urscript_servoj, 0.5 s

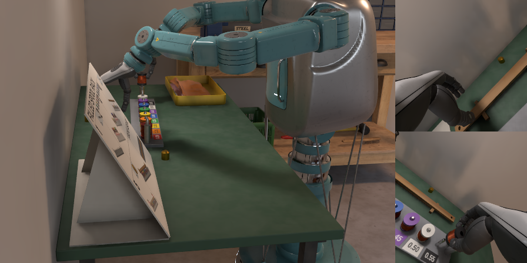R joints 89 53 -83 116 42 -79 75, 561 -233 117, 7 -2 -100, 99 -15 7, 26, tips 16 26 124, 22 66 125, 4 68 125. L joints 93 25 -86 78 51 -64 55, 671 109 105, 3 0 -100, -99 10 -3, 48, tips 15 -16 125, 22 -78 125, 4 -78 126. Torso joints 229. Base. Camera 690 1512 535, -18 -92 -34, -98 18 3
servoj([1.5477, 0.9231, -1.4495, 2.0307, 0.7387, -1.3751, 1.3142]) # right
rq_move(186) # right
set_thumb([0.016, 0.026, 0.124]) # right
set_index([0.022, 0.066, 0.125]) # right
set_middle([0.004, 0.068, 0.125]) # right
servoj([1.6161, 0.4309, -1.4969, 1.3655, 0.8881, -1.1217, 0.9670]) # left
rq_move(129) # left
set_thumb([0.015, -0.016, 0.125]) # left
set_index([0.022, -0.078, 0.125]) # left
set_middle([0.004, -0.078, 0.126]) # left
set_torso([0.229])
set_base([0.000, 0.000, 0.0000])

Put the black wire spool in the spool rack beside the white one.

servoj([1.5216, 0.8945, -1.4575, 2.0129, 0.7028, -1.3626, 1.3378]) # right
rq_move(226) # right
set_thumb([0.017, 0.040, 0.120]) # right
set_index([0.021, 0.060, 0.123]) # right
set_middle([0.004, 0.062, 0.123]) # right
rq_move(128) # left
